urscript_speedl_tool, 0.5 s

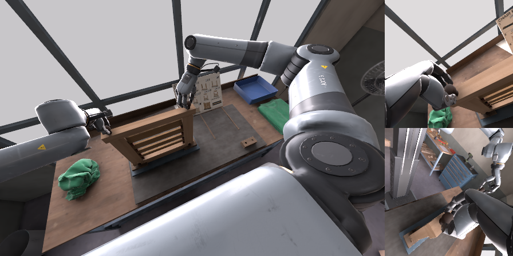R -21 436 450, 0 100 1, -63 1 -78, 24, tips 16 26 123, 25 66 124, 6 67 124, -13 40 64. L -358 435 301, 0 100 0, 51 0 -86, 23, tips 18 -28 123, 25 -67 124, 6 -67 124, -13 -40 64. Base. Head -24 55. Camera 877, 0 82 57, 100 0 0

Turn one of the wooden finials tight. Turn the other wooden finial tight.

speedl(in_tool([-0.002, -0.002, 0.002, -0.01, 0.01, 1.65]), a=5) # right
rq_move(230) # right
set_thumb([0.000, -0.013, 0.006]) # right
set_index([0.000, 0.007, 0.005]) # right
set_middle([0.000, 0.006, 0.003]) # right
set_ring([0.000, 0.000, -0.009]) # right
speedl(in_tool([0.001, -0.001, 0.000, 0.00, -0.02, 1.65]), a=5) # left
rq_move(233) # left
set_thumb([0.000, 0.006, 0.003]) # left
set_index([0.000, -0.001, -0.001]) # left
set_middle([0.000, 0.000, 0.000]) # left
set_ring([0.000, 0.000, -0.009]) # left
set_base([0.000, 0.000, 0.000])
set_head([0.00, 0.00])
